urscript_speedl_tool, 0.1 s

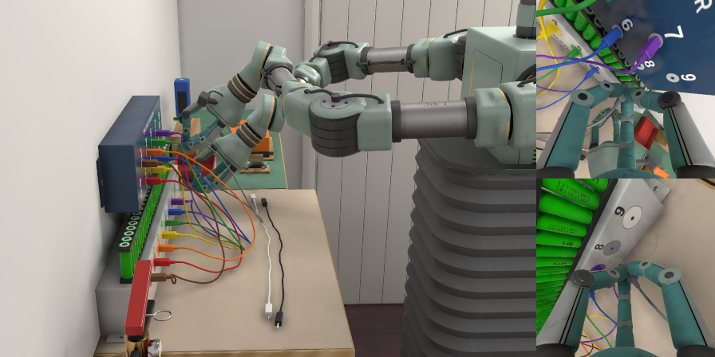R -162 563 1386, -71 70 -11, 69 72 10, 4, tips 0 -6 143, 13 4 145, -11 4 145. L -169 425 1293, -71 71 6, -70 -71 6, 5, tips 0 7 143, 12 -3 145, -11 -4 145. Base. Camera 635, 0 37 93, 100 0 0

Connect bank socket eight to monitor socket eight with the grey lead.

speedl(in_tool([0.011, 0.000, 0.009, 0.00, 0.00, 0.00]), a=5) # right
rq_move(255) # right
set_thumb([0.000, 0.000, 0.000]) # right
set_index([0.000, 0.000, 0.000]) # right
set_middle([0.000, 0.000, 0.000]) # right
speedl(in_tool([0.000, 0.000, 0.000, 0.00, 0.00, 0.00]), a=5) # left
rq_move(255) # left
set_thumb([0.000, 0.000, 0.000]) # left
set_index([0.000, 0.000, 0.000]) # left
set_middle([0.000, 0.000, 0.000]) # left
set_base([0.000, 0.000, 0.00])
